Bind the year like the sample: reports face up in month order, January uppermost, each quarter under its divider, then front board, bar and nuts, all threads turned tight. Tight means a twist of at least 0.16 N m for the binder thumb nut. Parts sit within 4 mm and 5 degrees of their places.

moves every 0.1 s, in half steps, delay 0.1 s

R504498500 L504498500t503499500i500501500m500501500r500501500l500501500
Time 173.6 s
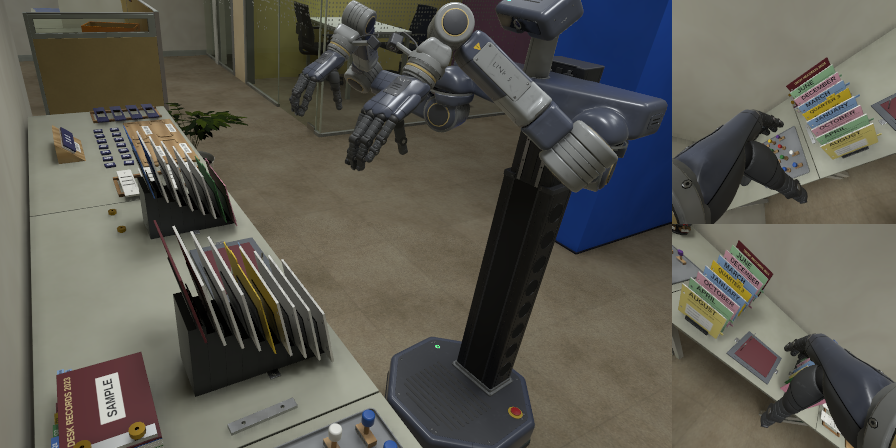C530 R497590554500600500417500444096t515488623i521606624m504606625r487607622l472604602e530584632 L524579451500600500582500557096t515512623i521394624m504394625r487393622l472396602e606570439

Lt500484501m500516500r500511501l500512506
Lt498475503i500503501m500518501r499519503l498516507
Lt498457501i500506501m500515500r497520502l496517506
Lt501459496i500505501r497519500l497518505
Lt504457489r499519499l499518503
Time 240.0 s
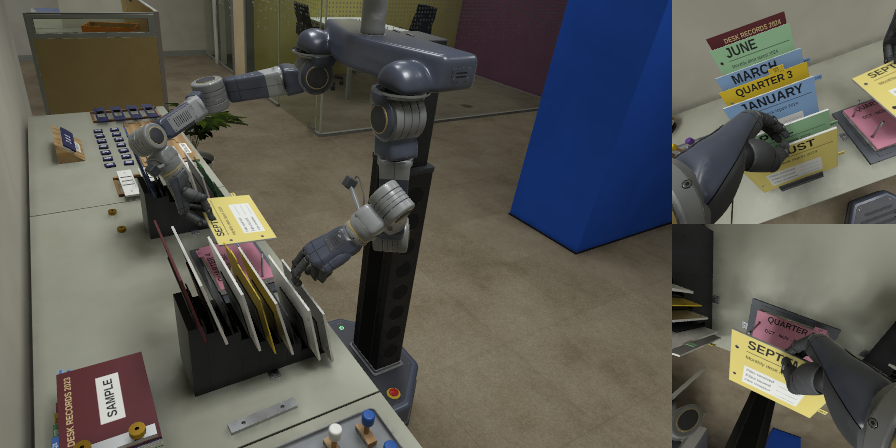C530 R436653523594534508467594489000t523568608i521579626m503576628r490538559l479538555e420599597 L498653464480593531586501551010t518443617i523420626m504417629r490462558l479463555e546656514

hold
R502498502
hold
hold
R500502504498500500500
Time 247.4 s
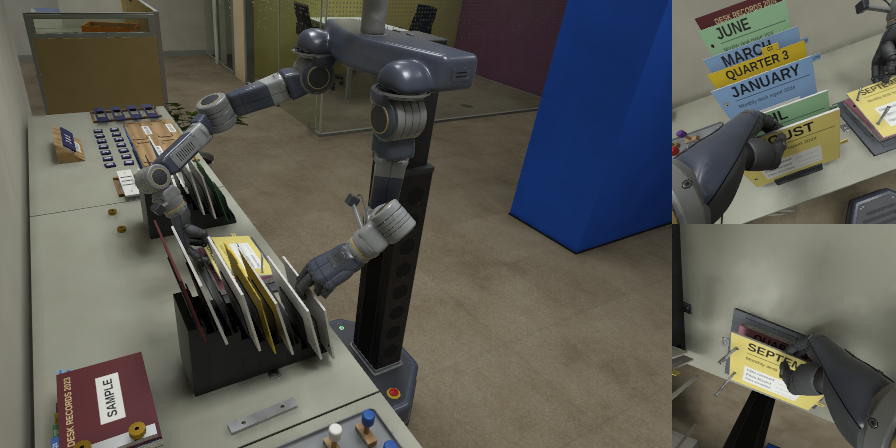C530 R435678522593537508465592484010t520561614i521587626m503586628r490538558l479538555e424610593 L500663464479593531586502551000t522432609i521421627m505422627r490462558l479463555e540656524

R476494488492500518500 L482410496502500496500e542496399
R476494488492500516500 L480426500508500484500
R474490490490500516500m500499500 L476450502514500474500
R480468496488500522500 L476470504518500470500e528462378
R488444506488502526500t499498501m500500498e479460552 L478478508519500468500e538446381
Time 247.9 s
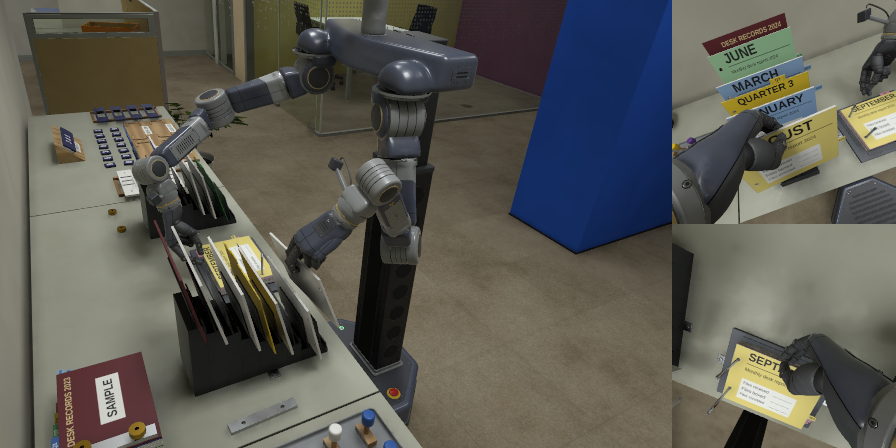C530 R427676518585553504450583475009t520561614i521586626m503585628r490538558l479538555e423607594 L494643463493592538585486551000t522432609i521421627m504423627r490462558l479463555e550653497

R490428520486502530500t499496502m501501498e477450566 L482482510519500466500e538434385
R489420532484500530500t499496503m501502498e483448576 L480484512519498466500e522424392
R487418552486500526500 L470482520519498466500e498422400
R487422568488500524500t499498501m500501499 L460480527519500468500e473420410
R487426576488500520500 L445478539519500468500e447424421
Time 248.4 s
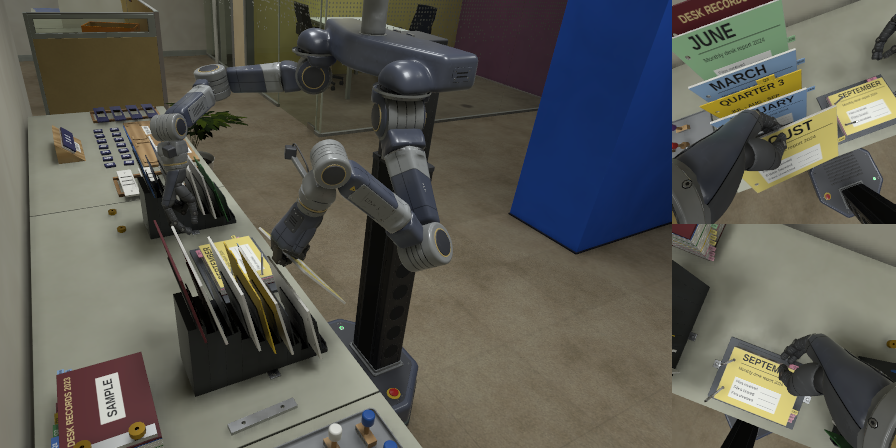C530 R422656526568574495430562466014t519557617i521586626m504587626r490538558l479538555e418594614 L488639467522582554575451545000t522432609i521421627m504423627r490462558l479463555e556635466

R487428580490500518500t499499500 L435476553519500468500e429422431
R487428582490500518500 L427476565516500470500e419416441
R489430582490500518500t500500501 L423476571516500474500e413412453
R487436584490500520500 L423478573514500480500e409414468
R487442586488500520500 L423480573512500482500e408416482
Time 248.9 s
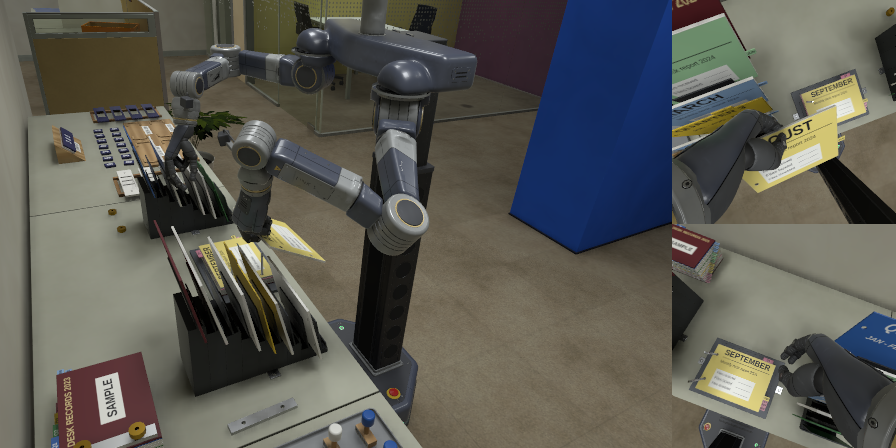C530 R417637548552584486419544461015t518556617i521586626m504587625r490538558l479538555e424583641 L469632483543562565557425534000t522432609i521421627m504423627r490462558l479463555e537612448

R484450592488500522500 L421484575512500484500e402422498
R484462598488500524500 L421490577514500484500e398442516
R484480602488502524500 L427510577514500484500e399480534
R482494602486502524500 L435534575514500484500e411510545
R484508600486500524500 L447560567514500486500
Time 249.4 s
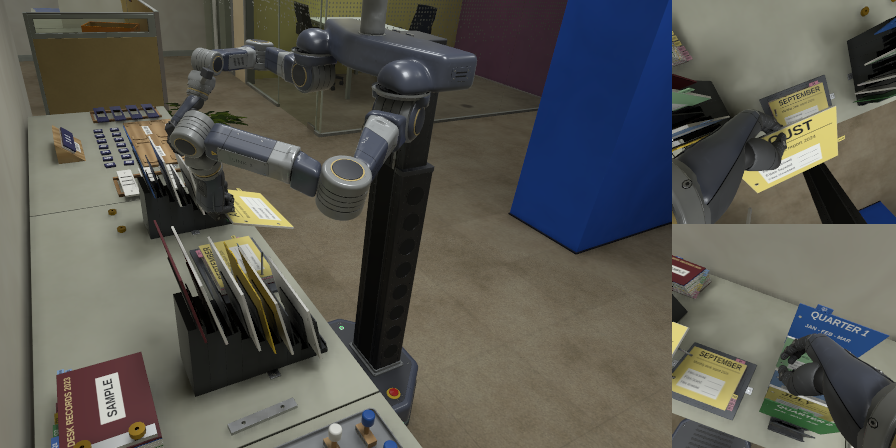C530 R412628573532591475411519458015t519556617i521586626m504587625r490538558l479538555e446583668 L448631504553546571544413523000t522432609i521421627m504423627r490462558l479463555e510595450

R486520596488500524500 L459578559514500490500
R495538580492502520500 L471586550512500492500
R501554560494502514500 L479586542510500492500
R507556534496500508500e558544503 L485574532508500494500e473530538
R510548516e532526499 L490554522506500496500
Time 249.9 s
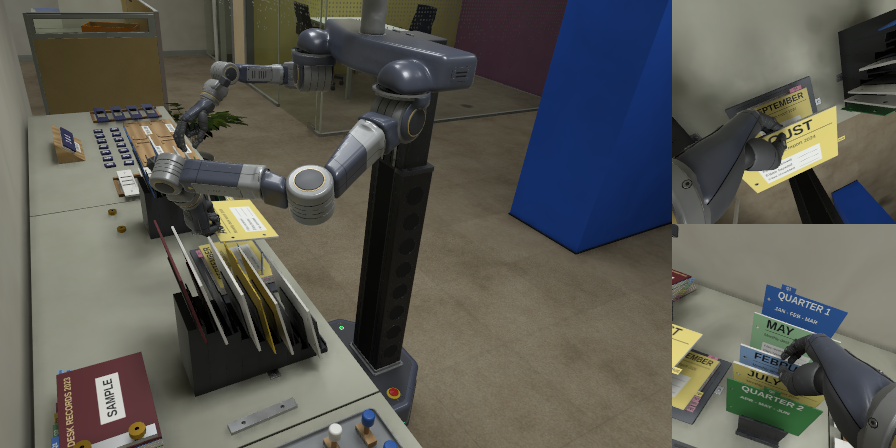C530 R408637595515593465409499458015t519556617i521586626m504587625r490538558l479538555e476600680 L438652519558531576535407512000t522432609i521421627m504423627r490462558l479463555e496607463

R508528506 L496526510
L500506502
hold
L504498500
hold
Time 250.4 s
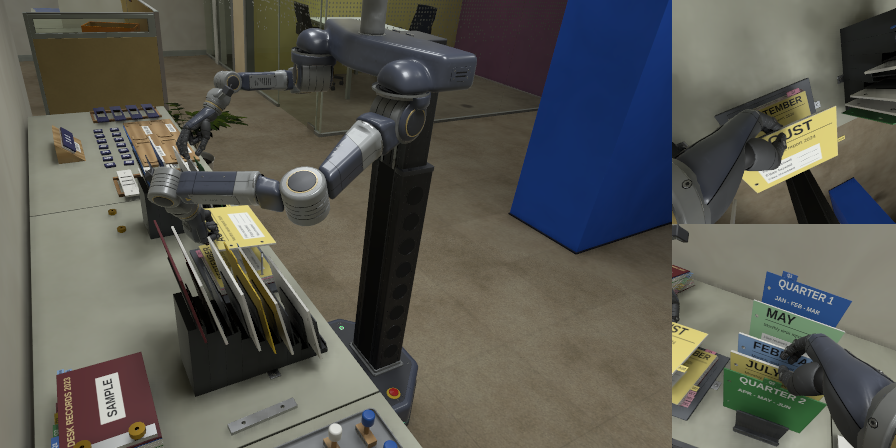C530 R409643596515593465409499458015t519556617i521586626m504587625r490538558l479538555e481604680 L437657521558529576534406510000t522432609i521421627m504423627r490462558l479463555e493609467

hold
hold
R502498498
hold
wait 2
L502502496502500500500
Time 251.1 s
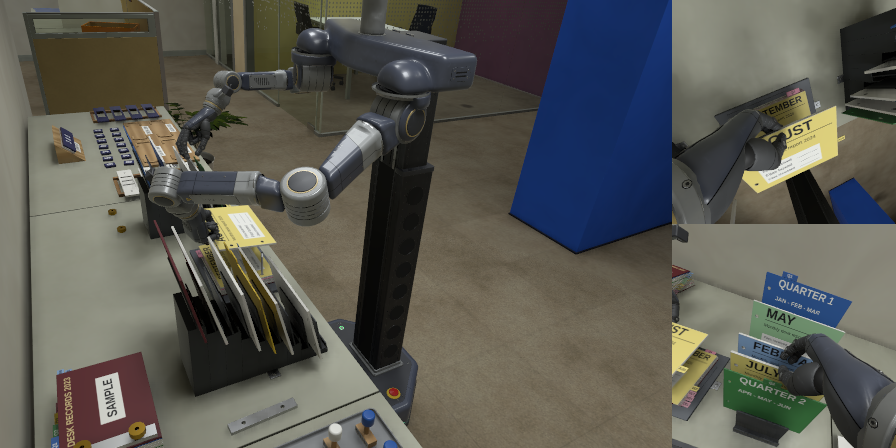C530 R409643596515593465409499458015t519556617i521586626m504587625r490538558l479538555e481604680 L437657522558529576534406511000t522432609i521421627m504423627r490462558l479463555e493609467

L502508492504500502500
L504510492506500502500
L504510492504498504500
L504510494504498504500
L504510496
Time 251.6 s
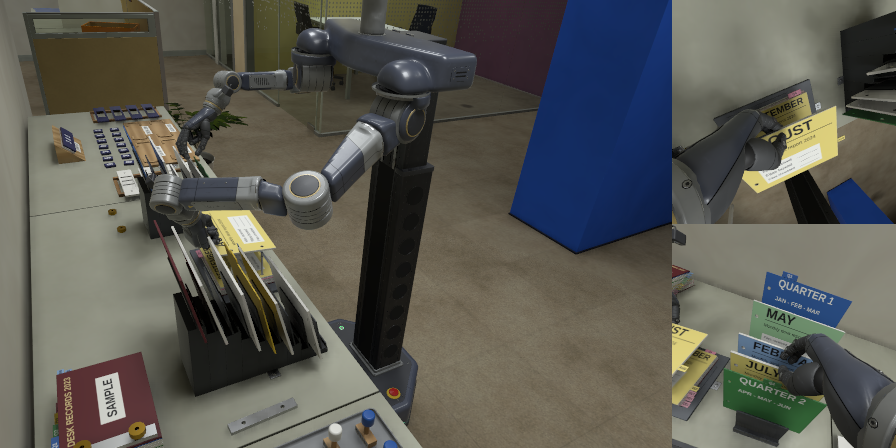C530 R409643596515593465409499458015t519556617i521586626m504587625r490538558l479538555e481604680 L437660520557528577536407508000t522432609i521421627m504423627r490462558l479463555e494611466

L502512498
L502512500
L504512500
L504510500
L502510500
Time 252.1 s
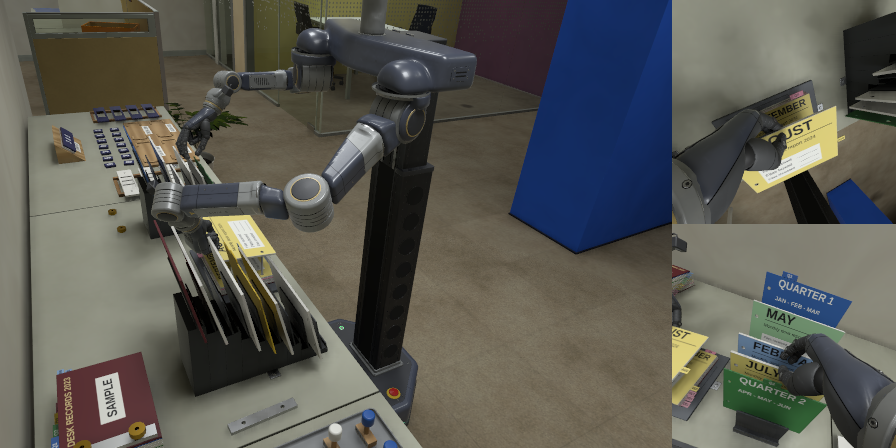C530 R409643596515593465409499458015t519556617i521586626m504587625r490538558l479538555e481604680 L437664520557528578536407507000t522432609i521421627m504423627r490462558l479463555e495613467

L502510498
L502508498
hold
L504498500
hold
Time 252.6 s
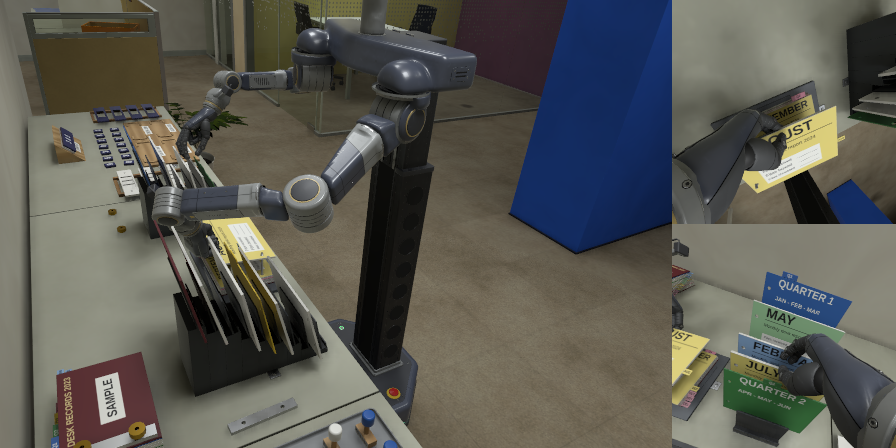C530 R409643596515593465409499458015t519556617i521586626m504587625r490538558l479538555e481604680 L437666520557528578536407507000t522432609i521421627m504423627r490462558l479463555e495614468

Rt503513490i500503499
hold
hold
Rt501503497
hold
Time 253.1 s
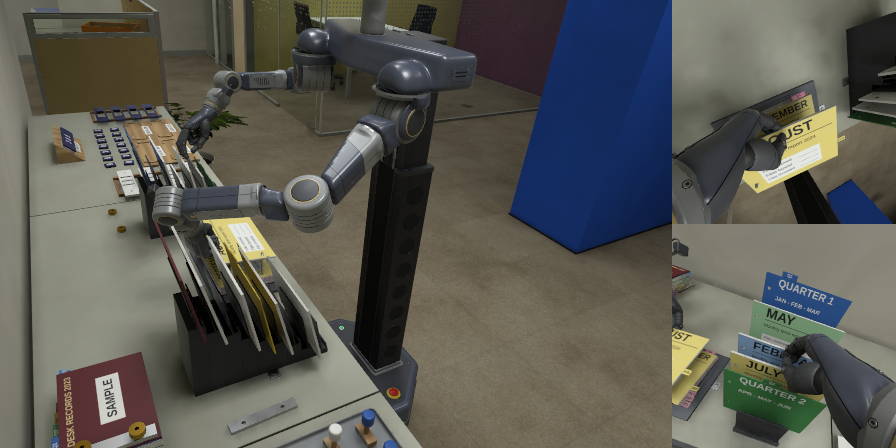C530 R409643596515593465409499458004t522569608i521589625m504587625r490538558l479538555e481604680 L437666520557528578536407507000t522432609i521421627m504423627r490462558l479463555e495614468

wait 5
R506516500 L502520500
R510530502500500502500e510504500 L502542500
R510532502e504474508 L504546500
R508528502e494450514 L504538500
R508524504e494466508 L502524500
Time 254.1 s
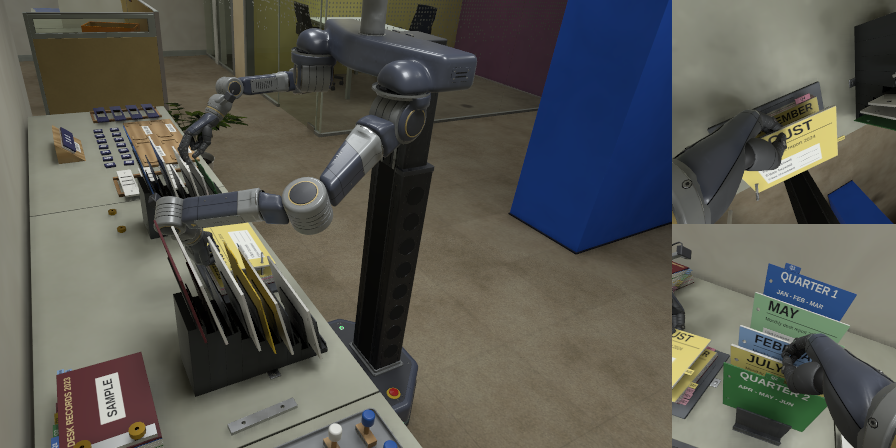C530 R410648596514593465409498458004t522569607i521589625m504587625r490538558l479538555e482602681 L437673520557528578536407507000t522432609i521421627m504423627r490462558l479463555e494616470

R508522502e498490502
R506522500e498504498
R504520500e498508498
R502512500 L504498498
R502504500m500502500
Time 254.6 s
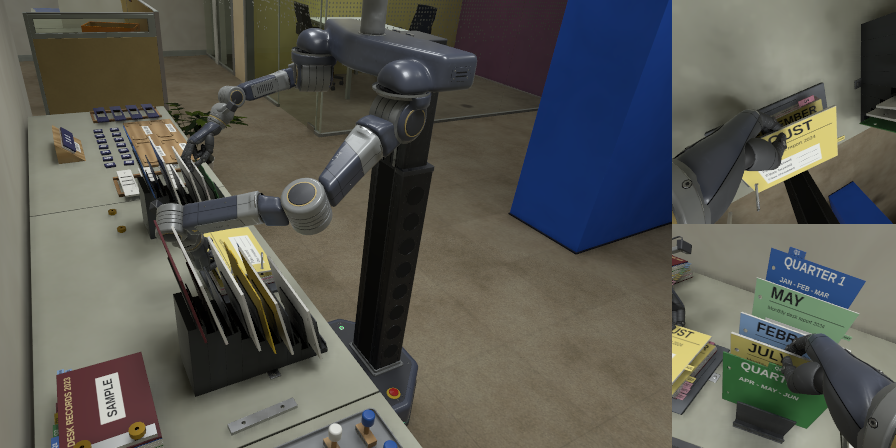C530 R411654597514593465409498458003t522569607i521589625m504586625r490538558l479538555e482599682 L437676520557528578536407507000t522432609i521421627m504423627r490462558l479463555e494617471

Rt499498502m500503500
Rt498497503m500504500
Rt498495504m500505500
Rt497494505m500506500 Lt498505504i500492500m500492500
Rt496492505m500507499 Lt494520513i500483499m500485500
Rt496491506 Lt492530516i500481498m500485500
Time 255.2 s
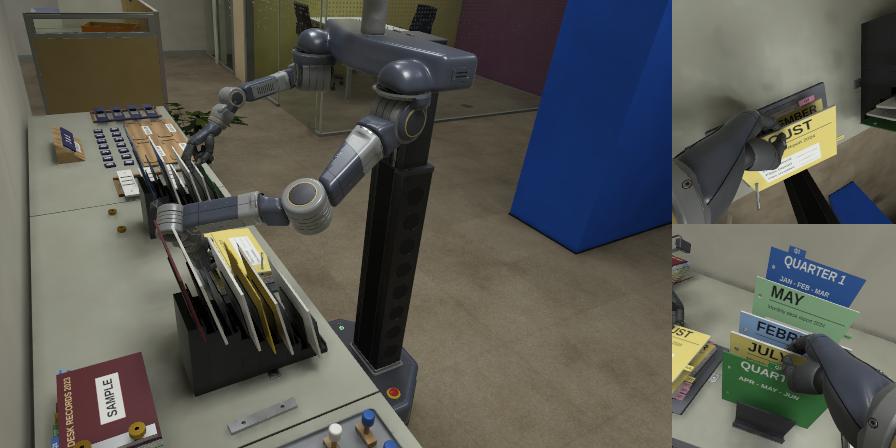C530 R411655597514593465409498458002t522570606i521589625m504586625r490538558l479538555e482599682 L437676520557528578536407507000t522433610i521417627m504419627r490462558l479463555e494617471

Rt495490507m500508500 Lt496518509i500481496
Rt496492506m500509501 Lt501498498i500491498m500501500
Rt497494505 Lt504487494i500504501m500506500
Rt497496504 Lt503488494i500516503m500512499
Rt498497503m501506500 Lm500512499
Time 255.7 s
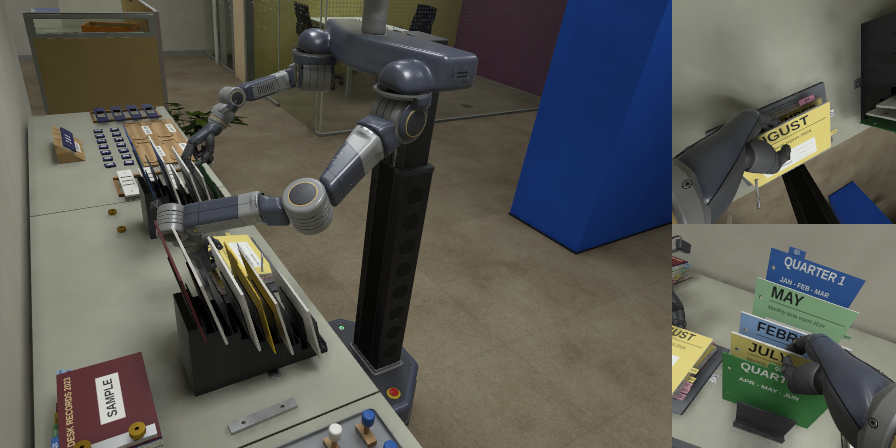C530 R412654597514593465409498458005t521569607i521589625m504588626r490538558l479538555e482599682 L437676520556528578536407507025t518446618i521401625m504412628r490462558l479463555e494617471

Rt498498503m501505500 Li500510501
Rm500504499
Rt499498503m500503499
Rt499496503m499503499
Rt499495504
Rt500498501i500492501m499495501
Rt501499500i500485501m499488501
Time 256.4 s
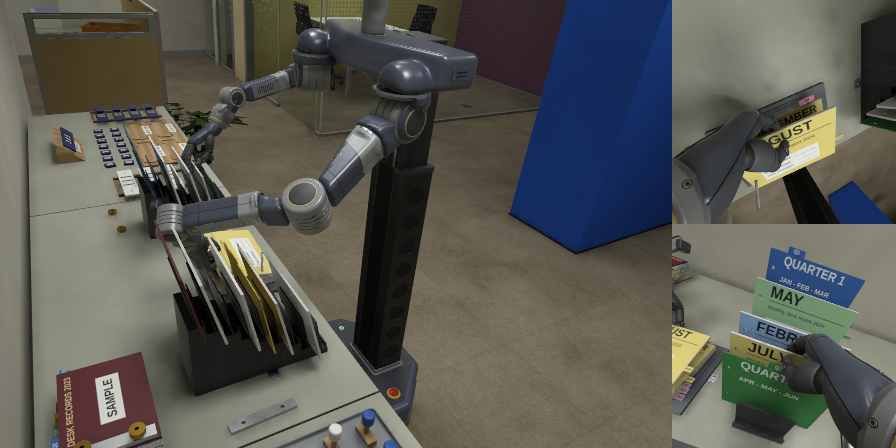C530 R411654597513593465409497458002t522570607i521589625m504586625r490538558l479538555e483599682 L437676520557528578536407507010t519442616i521415627m504420627r490462558l479463555e494617471

Rt501500499i500485501
Rt500502498i500484499m500491500
Rt499504496i500482498m500492500
Rt498507494i500482497m500491499
Rt498510493m500490499
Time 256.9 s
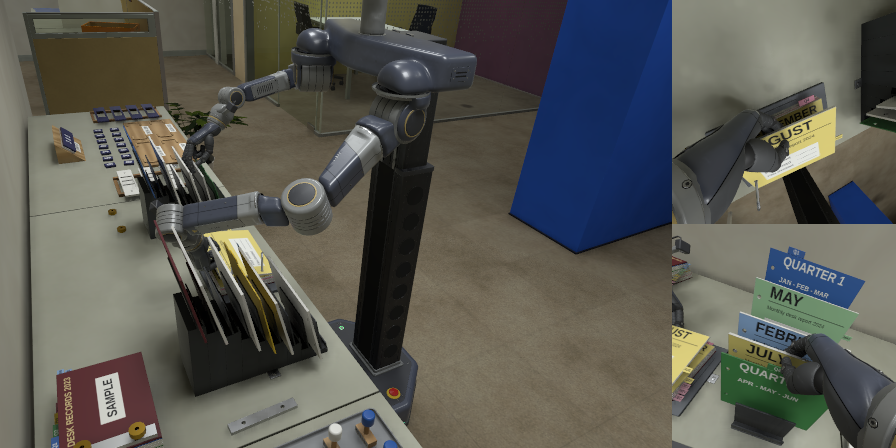C530 R411654597513593465409497458000t523568608i522579626m503579627r490538558l479538555e482599682 L437676520557528578536407507010t519442616i521415627m504420627r490462558l479463555e494618471

Rt497511493
hold
Rt498510493m500490499
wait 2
R502478498502500496500 L490498494496500508500
R498450492 L480496488494500514500
R496422480e468456503 L474494486492500516500
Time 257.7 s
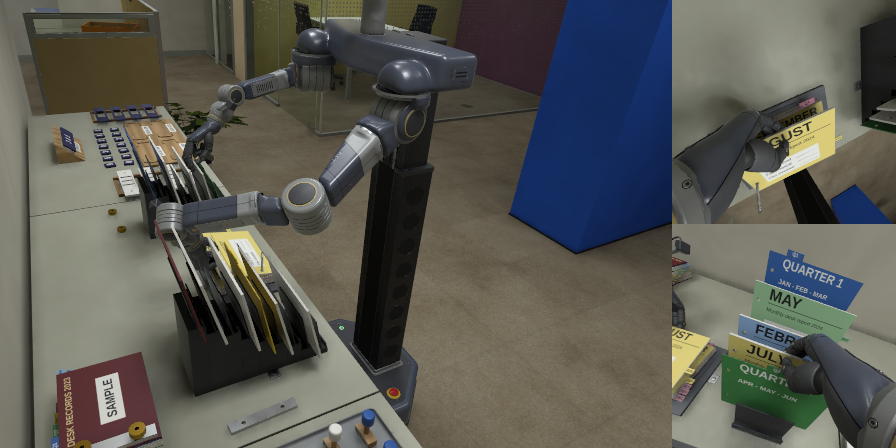C530 R411653597514593465409498458000t521568609i522579626m503578628r490538558l479538555e482598682 L436676519556530577538408508010t519442616i521415627m504420627r490462558l479463555e494617471

R496404470e458444501 L474494484492500516500
R499396464e456444497 L476492486492500516500
R499396462500500498500e450440491 L478488486490500518500
R501402454502500494500e440434485 L488466486488500522500e516480470
R507416446504498488500e428432473 L498444484488500526500t500501501e531472455
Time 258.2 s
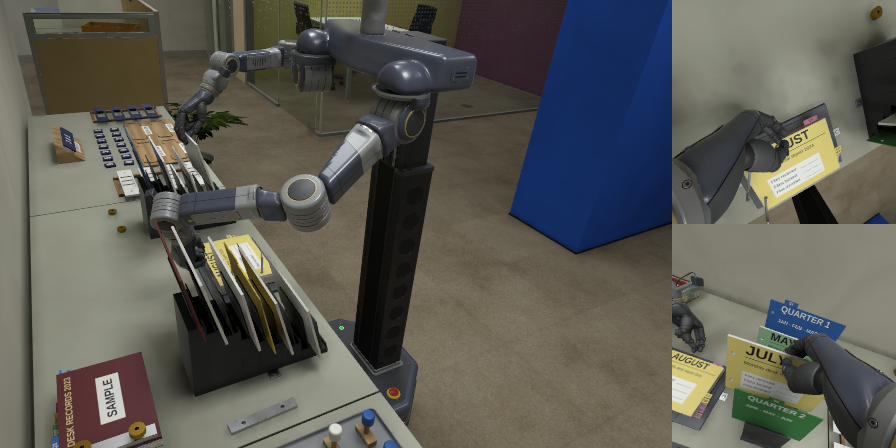C530 R409626588516593466409500458000t520568609i522579626m502578628r490538558l479538555e472583682 L428674515550546574553417516009t519442616i521415627m504422627r490462558l479463555e493615469

R515452438510498480500 L506426478486500530500
R523492434514500470500 L516418470484498530500t499501501
R525508432515500466500 L527414456484498526500
R527512432515498466500e407484428 L535418445486498522500e561464451
R527512432517498468500e409502422 L541420441488498518500t500501500e565462455
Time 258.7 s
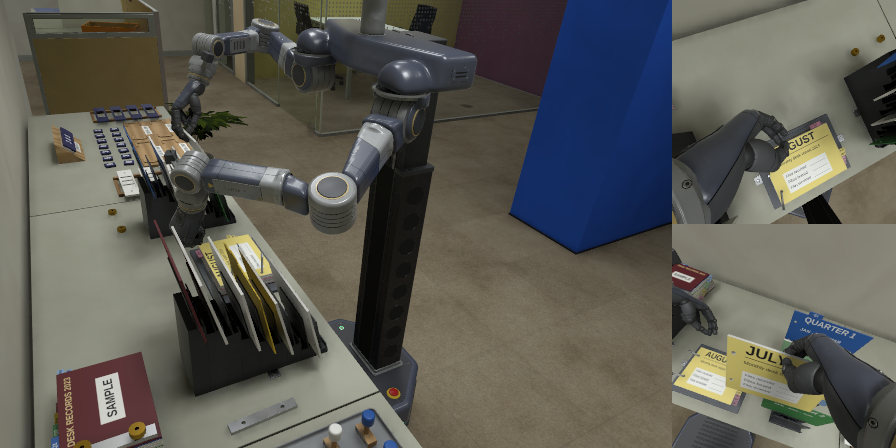C530 R415618571539589477413527459000t520568609i522579626m502578628r490538558l479538555e449568670 L431654506534568565572437528010t519443617i521415627m504423627r490462558l479463555e506606455

R527512434517498466500e417506417 L543422441488498518500e565466463
R527512434517498466500e423520413 L543424439488496518500e569468467
R527512434517498466500e431528409 L543424437488496518500
R527512434517498466500 L545428437488498518500
R525514434517498468500 L547432433488498518500
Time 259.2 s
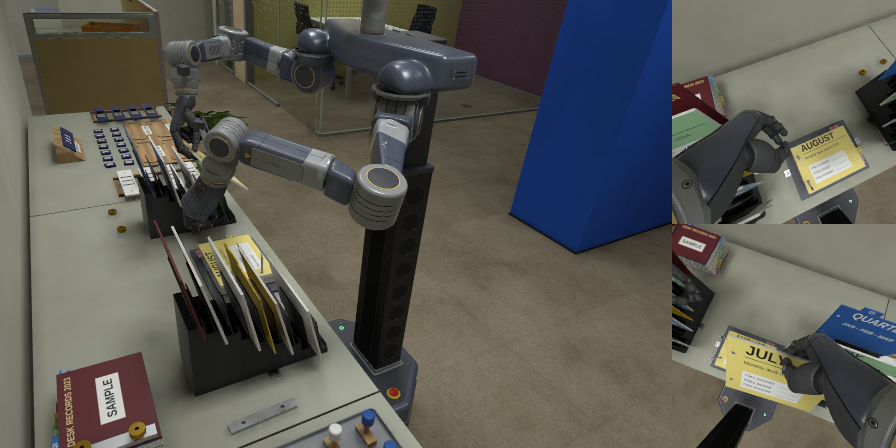C530 R422622553566574491428560464000t520568609i522579626m502578628r490538558l479538555e428571647 L441633488518580557581455538010t519444617i521415627m504423627r490462558l479463555e526597445

R527516434517500468500 L549440429486496520500
R529520434517500468500 L551450425484496522500e584490495
R529536434517500468500 L553464421484496522500e588504503
R527554434517500468500 L557478417484496524500e594518514
R527574442516500472500e492548404 L557494417482494524500e596532524
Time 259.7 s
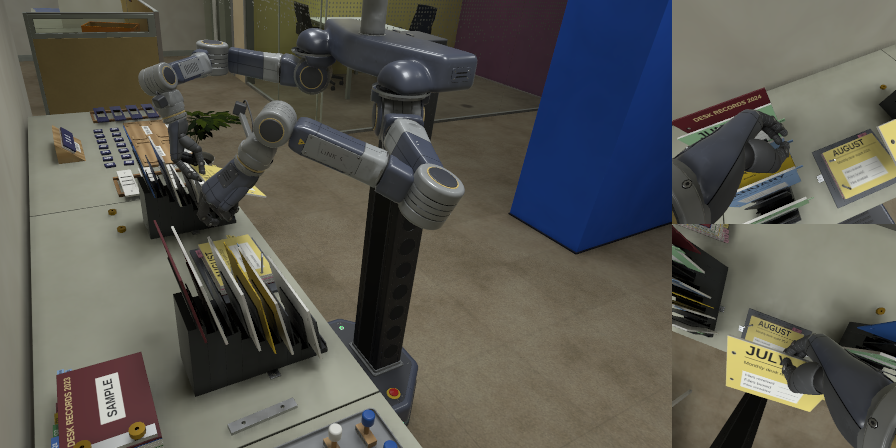C530 R430627537584554501449582474000t520568609i522579626m502578628r490538558l479538555e418577621 L453621469501589546586476546010t519444617i521415627m504423627r490462558l479463555e549594443

R525590452516500480500e501552412 L555508421482494524500e587544533
R519596462514500486500e507554426 L551528437486496520500e575556541
R516592472512500490500e511554436 L545548457490498514500e559560545
R512576480508502494500e513544450 L530554480494500508500e537550537
R508556486506502496500e511530464 L516548496e520536526
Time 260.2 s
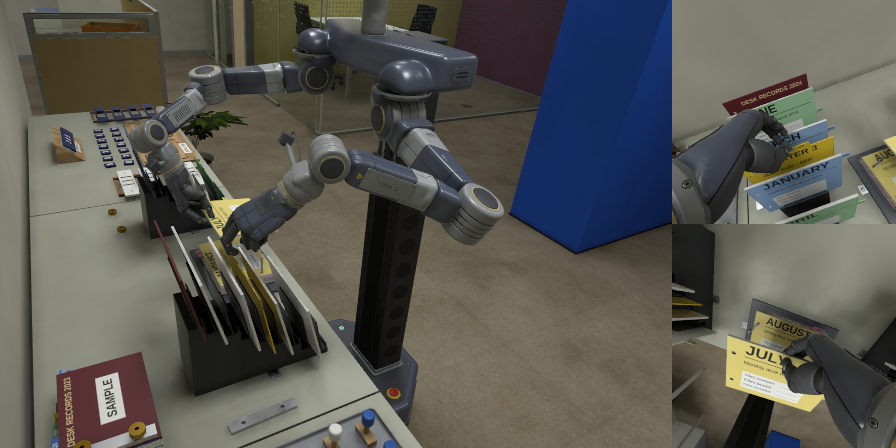C530 R436652523593535509466593488000t520568609i522579626m502578628r490538558l479538555e418592598 L467628448481593532586500551010t519444617i521415627m504423627r490462558l479463555e572607453

R504530496 L506528504e510520512
L502508504e502504502
hold
hold
hold
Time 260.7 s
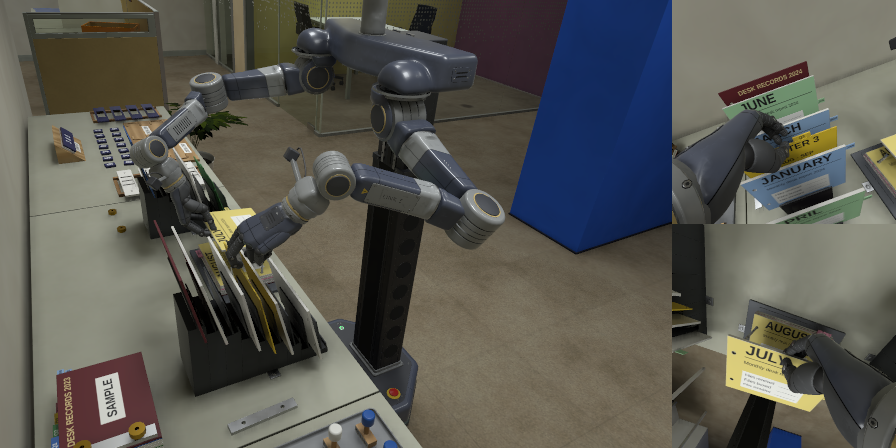C530 R437658522594534509467594490000t520568609i522579626m502578628r490538558l479538555e420596594 L468633448480593531586501551010t519444617i521415627m504423627r490462558l479463555e575612457

hold
hold
R500496504 L500498504
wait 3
R500502502502500500500
R498504500504500502500
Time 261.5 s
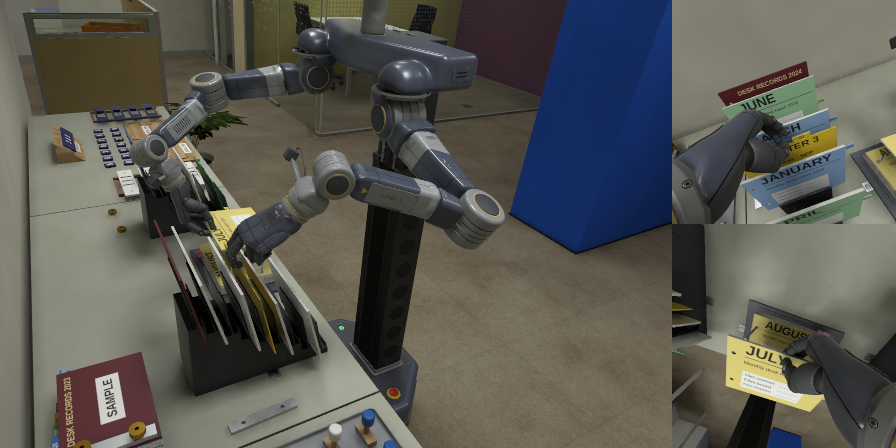C530 R437658522594534509467594490000t520568609i522579626m502578628r490538558l479538555e420596594 L468633448481593531586501551010t519444617i521415627m504423627r490462558l479463555e575611456

R498504500504498504500
R500502502504498504500
R500502502504500504500
R500502500504500504500
R500504500504500504500
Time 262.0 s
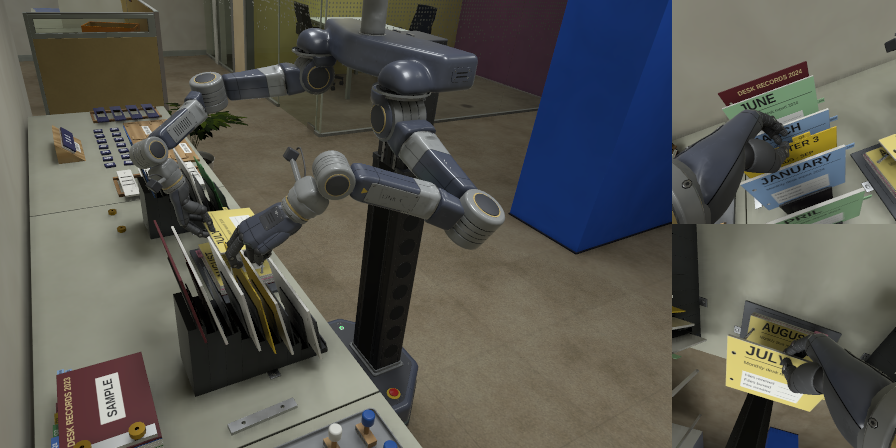C530 R436659521593536510464593494000t520568609i522579626m502578628r490538558l479538555e420595592 L468633448480593531586501551010t519444617i521415627m504423627r490462558l479463555e575611456

R500504502504500504500
R498504502504500504500
R498504502502500504500
R500508502
R502512502
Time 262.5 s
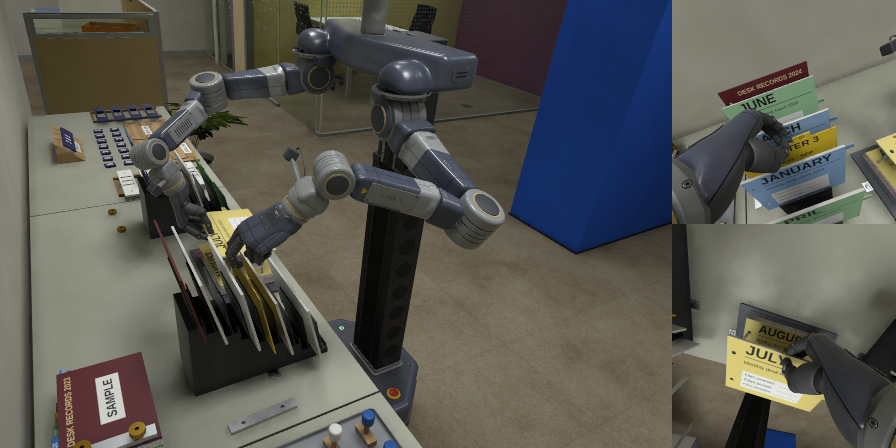C530 R436660521591540512460592497000t520568609i522579626m502578628r490538558l479538555e420594590 L468633448480593531586501551010t519444617i521415627m504423627r490462558l479463555e575611456

R502514502
R502514504
R502514504
R500512502
R500506502
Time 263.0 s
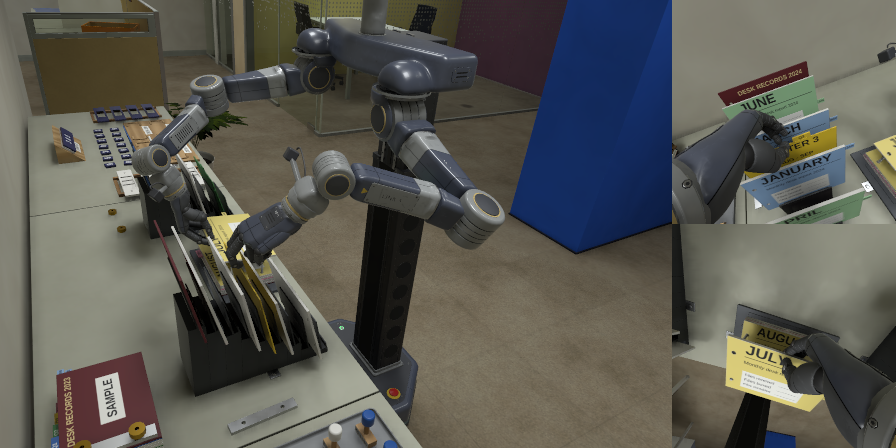C530 R436665521591540512460592497000t520568609i522579626m502578628r490538558l479538555e421597589 L468633448480593531586501551010t519444617i521415627m504423627r490462558l479463555e575611456

hold
R502498504
hold
Lt502491495i500499499m500495498
Li500497499m500492499
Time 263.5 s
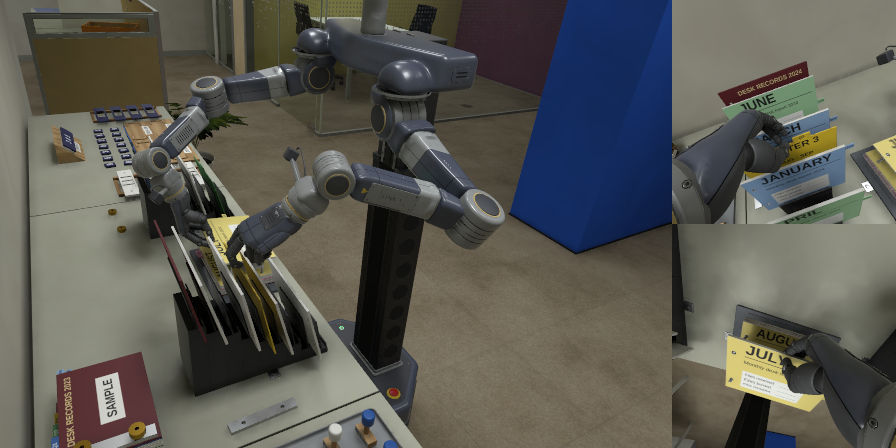C530 R436666521591540512460592497000t520568609i522579626m502578628r490538558l479538555e421597589 L468633448480593531586501551010t519444617i521415627m504423627r490462558l479463555e575611456

Li500496499m500492499
hold
Lm500498500
hold
Lm500499500
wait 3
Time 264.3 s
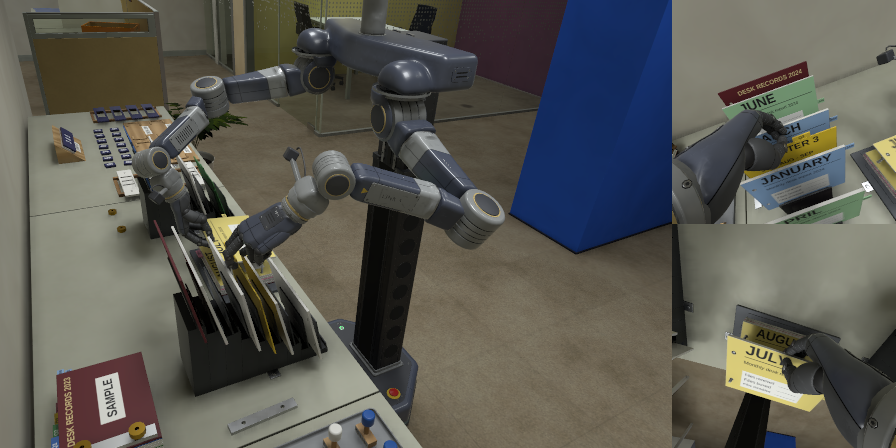C530 R436666521591540512460592497000t520568609i522579626m502578628r490538558l479538555e421597589 L468633448480593531586501551008t521435612i521411626m504413625r490462558l479463555e575611456

R502520502 L504514504500498502500
R502540502502500500500 L506530506
R502544504e510518482 L508534506m499500500
R502536504 L506528504
R500520502 L506526506m499499500
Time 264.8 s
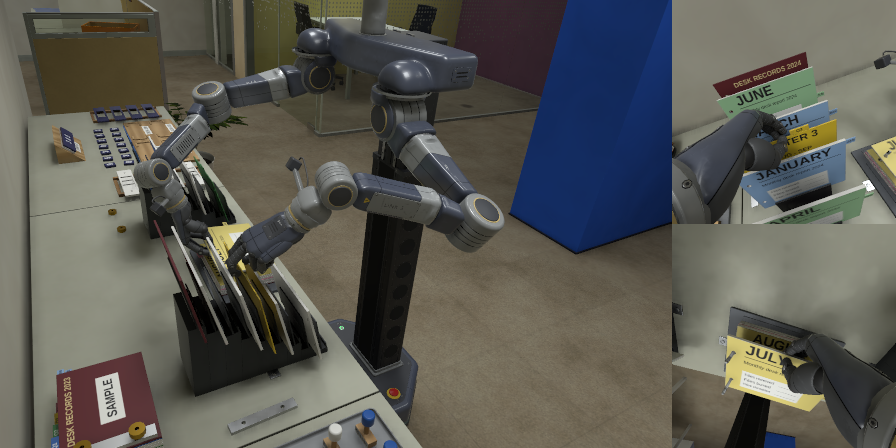C530 R436672521591540512460592497000t520568609i522579626m502578628r490538558l479538555e423600587 L469638448479593531586502552008t521435612i521411626m504414625r490462558l479463555e576615459

L506524506
L504522504m500496501
R502498504 L502520502
L500512502m501494501
L498504502500498500500m501493500
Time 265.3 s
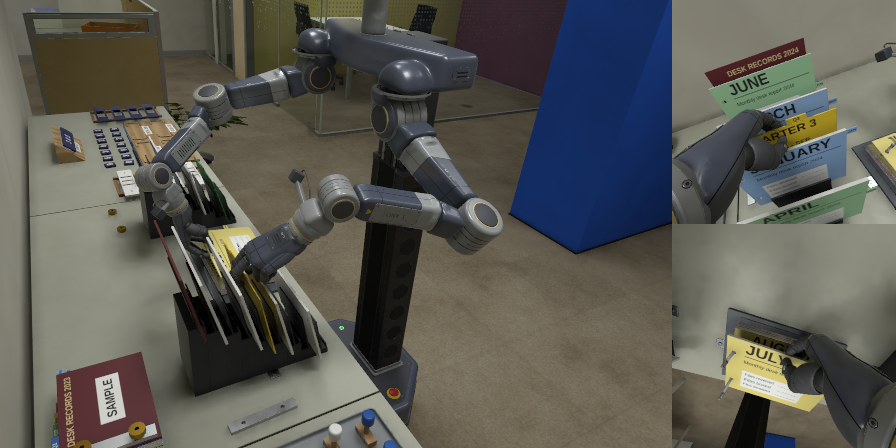C530 R436675521591540512460592497000t520568609i522579626m502578628r490538558l479538555e423602586 L471645449479593531586502552008t521435612i521411626m504414626r490462558l479463555e578619463

L498502502m501492499
Lm500492499
Lm499491498
Lm498491499
R500500502 Lm497490499
Lm497490500
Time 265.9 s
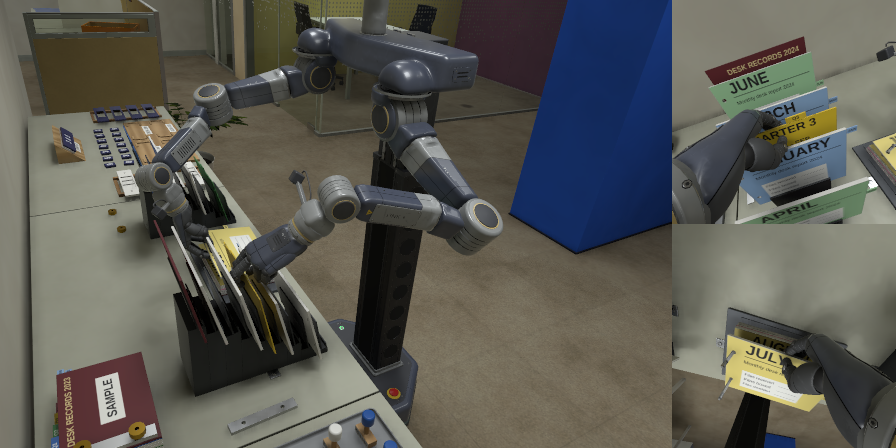C530 R436675521591540512460592497000t520568609i522579626m502578628r490538558l479538555e423602586 L471645449478593531585502553008t521435612i521411626m504414624r490462558l479463555e578620464

Lm497489501
hold
Lm500490502
Lm501491501
Rt497481512i500512500m500511500 Lm502493501
Rt496467517i500519499m500515500 Lm502494499
Rt495457516i500519498m500516499 Lm502495498
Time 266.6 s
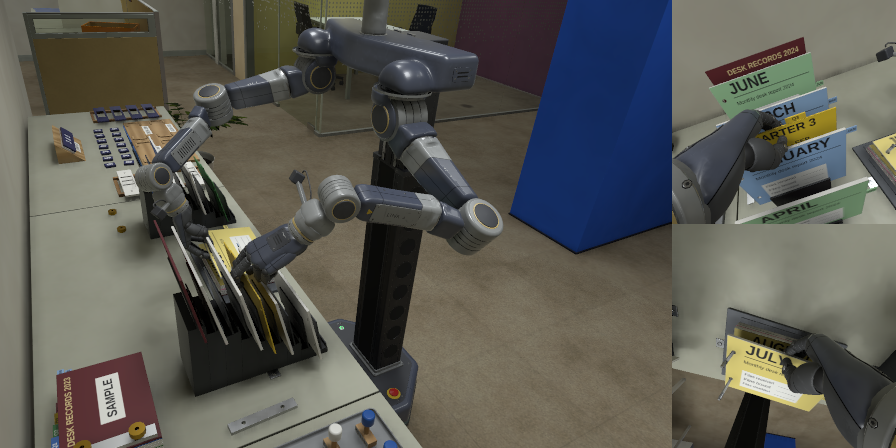C530 R436675521591540512460592497000t520567611i522580626m502579628r490538558l479538555e423602586 L471645449478593530585503553009t521435612i521411626m504412627r490462558l479463555e578620464

R498500502t498486505i500517497m499511499 Lm501495497
Rt501510496i500505499m499498500 Lm499494497
Rt502521493i501498500m499494500 Lm498493498
R498502502500500502500t502516494 Lm497492499
R500502502m500497500 Lm496491501
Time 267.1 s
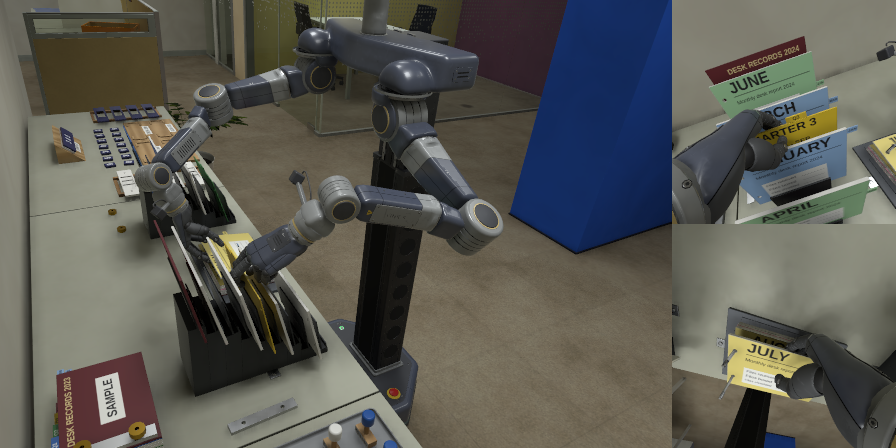C530 R436675521591540512460592497032t517546622i522597625m501591628r490538558l479538555e424602586 L471645449478593531585502553008t521435612i521411626m505414623r490462558l479463555e578620464

Rm500498500 Lm496491502
Rm500497500 Lm498493502
Lm499493502
Lm501493502
Rm500497500 Lm503493502
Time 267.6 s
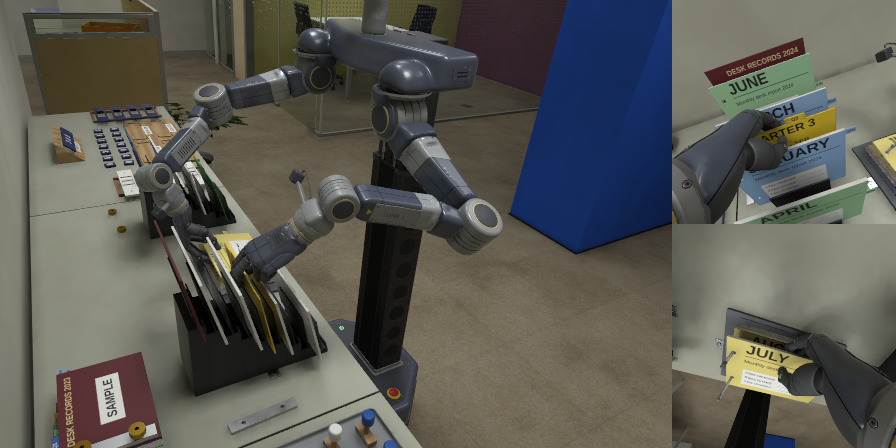C530 R436675521591540512460591497022t518554619i523595625m501587628r490538558l479538555e423602586 L470645450478593531585503552008t521435612i521411626m502414625r490462558l479463555e578620464

Lm504493500
Rm500497500 Lt502493493i500507500m502495499
Rm500497500 Li500516500m499513498
Li500516500m499514499
Rm500497500 Li500514500m499512499
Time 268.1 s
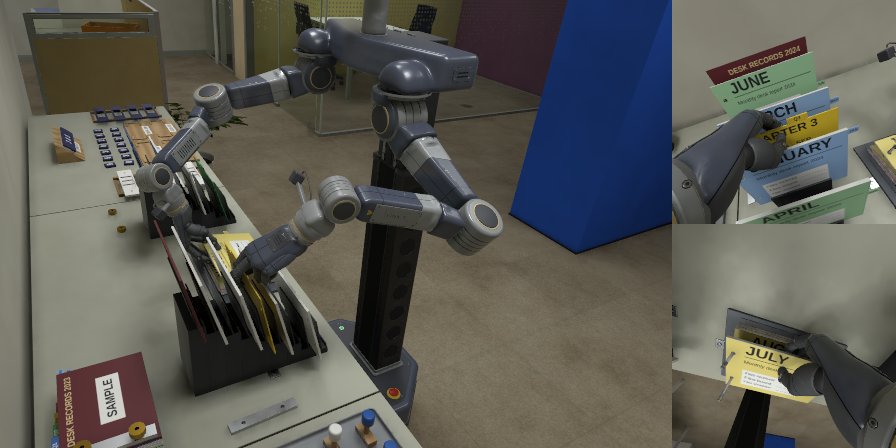C530 R436675521591540512460591497020t518554619i523595625m501585628r490538558l479538555e423602586 L471645449478593530585503553000t522430607i521418626m505415626r490462558l479463555e578620464

Rm500497500 Lt501496496i500514499m500507499
Lt501493493i500515498m500508498
Rm500497500 Lt501491491i500514498m500509498
Lt501490492m500509498
Ri500500501 Lm500510497
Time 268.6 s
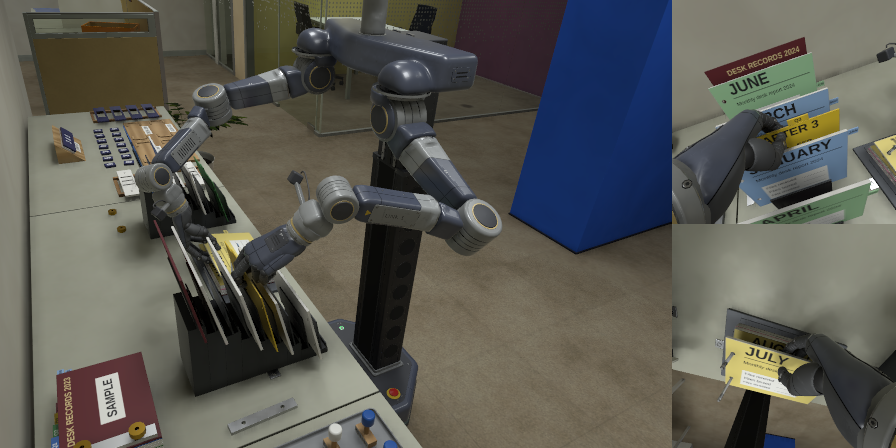C530 R436676521591540512460591497019t518554619i523595625m501584629r490538558l479538555e423602586 L470645449478593531585502552000t522431607i522423626m504424626r490462558l479463555e578620463

Lt500490492
hold
hold
R490496496496500506500i500499500 L496476500500502498500e492480480
R478496490492500512500 L490448498e485462464
R472496490492500516500 L482424502e475452456
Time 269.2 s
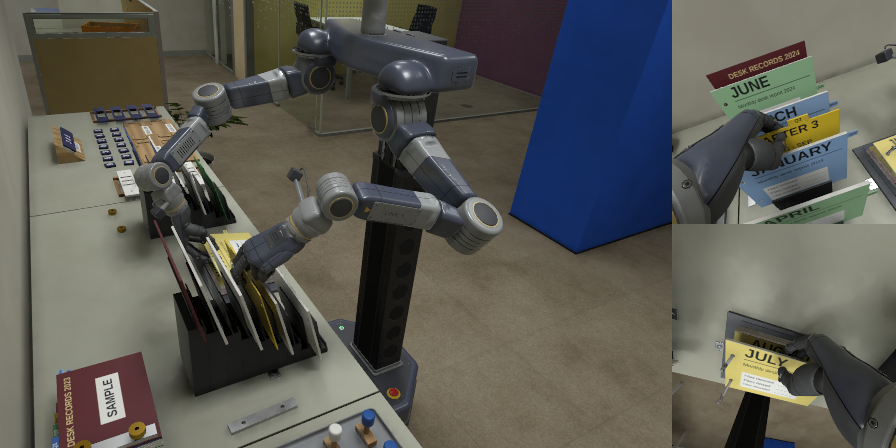C530 R435675521590542512458591496019t518555619i523594626m501583629r490538558l479538555e423601586 L470643449479593531585502552000t522431607i522423626m504424626r490462558l479463555e577618462

R474496490492500516500 L474408512500502500500e467446453
R474492490492500518500 L470400518e461438453
R476486492490500518500 L470400522e455432455
R480466500488500522500 L467410531504500494500
R486442508486500526500t500501499 L467424543508500486500
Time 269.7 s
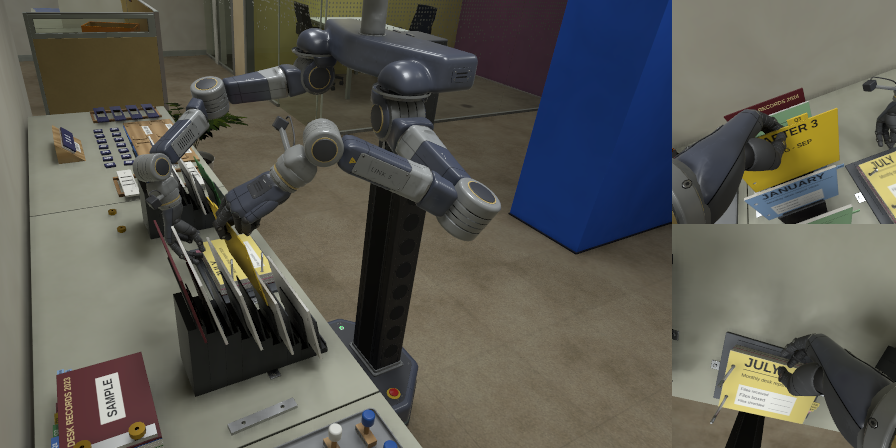C530 R427674517581558507443581488017t518555619i523593626m501581629r490538558l479538555e422597588 L462617452480593532586501551000t522431607i522423626m504425626r490462558l479463555e569603450

R486422520484500530500e479432564 L469456557512500478500
R481414532484500530500e483426568 L473488570516502472500
R475414546486498526500 L477504572519502468500
R471418558486498520500t500501500 L477506572519502468500
R467418563488498516500e507446586 L475504572519502468500e416464499
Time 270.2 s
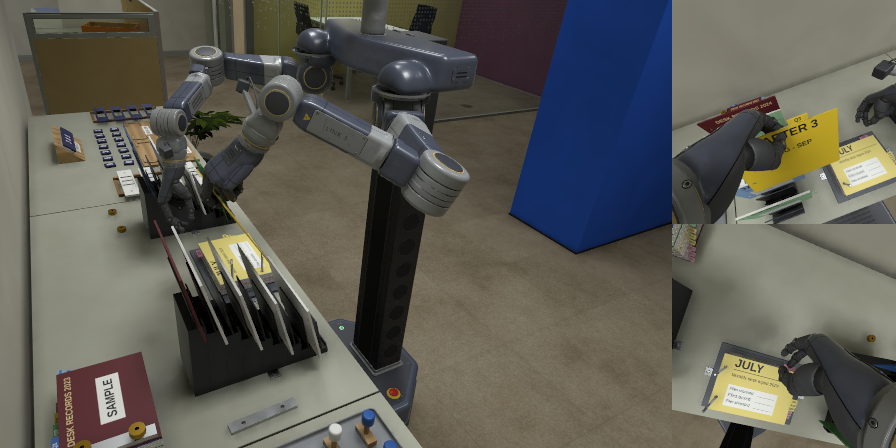C530 R420653524563578498424561477016t518556618i523593626m501581629r490538558l479538555e417580606 L455610469503589545583473548000t522431607i522423626m504425626r490462558l479463555e549587442

R467420565488496516500e513450580 L475506572519502468500
R469420565488496516500e521454586 L477506570517500468500
R469420565488498516500 L479506570517500468500
R467424567488498518500e529488584 L479506572519502468500
R465430571488496518500e531512585 L477506572519502468500
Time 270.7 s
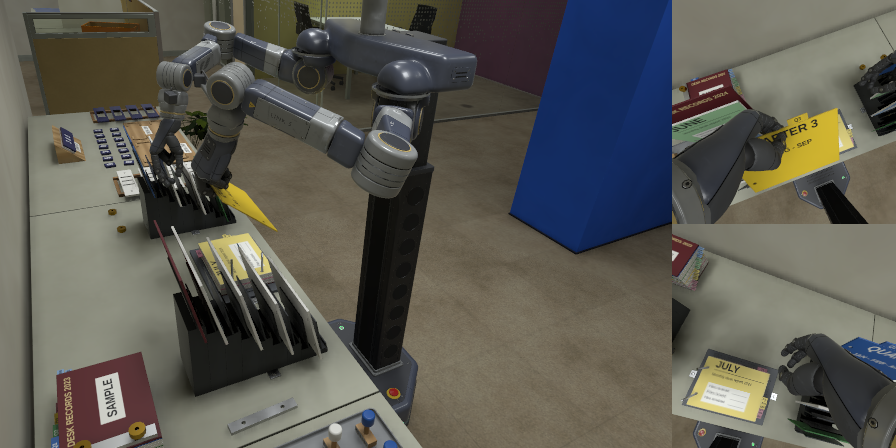C530 R411633539551585490417546470015t518556618i523593626m501581629r490538558l479538555e421567631 L449611487527577558572444541000t522431607i522423626m504425626r490462558l479463555e526580443

R461438575486496518500e535532585 L477508572519502468500
R459446579486496520500e543536587 L477514570518502470500
R457458587486498522500e551528581 L477532570518502470500
R455470589484498524500e559530579 L479552568518502470500
R454484591482496524500e565544575 L483574556518500476500
